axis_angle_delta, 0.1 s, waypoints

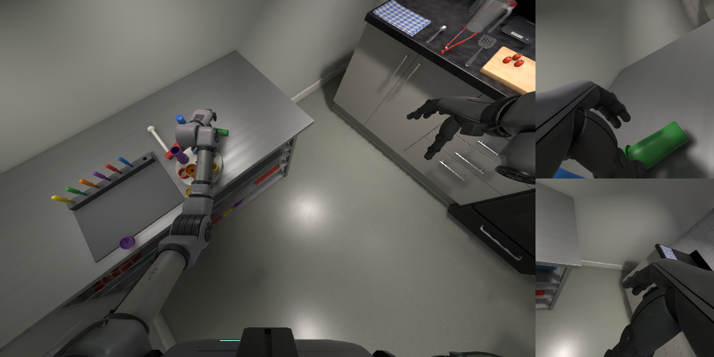R 486 -386 1226, 0 0 -100, 100 0 0, 96, tips 15 -12 123, 26 105 124, 5 106 125, -16 106 122, -40 102 103. L 730 252 932, 30 6 -95, -95 11 -29, 54, tips 15 -12 125, 24 -81 125, 5 -82 125, -11 -40 66, -27 -37 60. Base. Head 0 69. Camera 216 0 1614, 36 0 -93, 0 -100 0

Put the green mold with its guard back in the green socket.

right position: 0.0 0.0 0.1
left position: 0.2 0.0 -1.0; gripper: 5.4; thumb: 0.0 0.0 0.0; index: 0.0 0.0 0.0; middle: 0.0 0.0 0.0; ring: 0.0 0.0 0.0; little: 0.0 0.0 0.0
base: 0.0 0.1 0.0
head: 0.2 0.0
